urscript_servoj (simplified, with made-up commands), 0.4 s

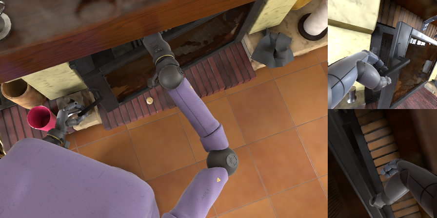R joints 85 22 -64 89 38 -41 3, 722 -13 625, 63 13 -76, 39 80 46, 66, tips 17 -1 106, 26 81 107, 7 81 107. L joints -19 12 -19 135 -41 -29 97, 434 160 441, 65 -54 -53, -73 -62 -27, 8, tips 20 -24 106, 26 -48 106, 7 -48 106. Torso joints 149. Camera 299 -204 1615, 21 7 -98, 36 -93 1
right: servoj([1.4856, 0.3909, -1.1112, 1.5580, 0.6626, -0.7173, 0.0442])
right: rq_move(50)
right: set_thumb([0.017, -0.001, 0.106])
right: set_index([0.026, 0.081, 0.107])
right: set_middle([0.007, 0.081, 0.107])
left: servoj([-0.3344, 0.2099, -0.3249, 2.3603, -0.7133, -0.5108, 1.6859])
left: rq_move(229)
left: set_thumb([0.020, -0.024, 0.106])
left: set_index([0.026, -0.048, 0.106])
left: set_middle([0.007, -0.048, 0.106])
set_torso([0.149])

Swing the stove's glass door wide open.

right: servoj([1.4694, 0.3945, -1.1103, 1.5783, 0.6224, -0.7184, 0.0540])
right: rq_move(52)
right: set_thumb([0.017, 0.000, 0.105])
right: set_middle([0.007, 0.081, 0.106])
left: servoj([-0.3316, 0.2395, -0.3259, 2.3712, -0.6892, -0.5141, 1.6823])
left: rq_move(255)
left: set_thumb([0.020, -0.025, 0.106])
left: set_index([0.026, -0.049, 0.106])
left: set_middle([0.007, -0.049, 0.106])
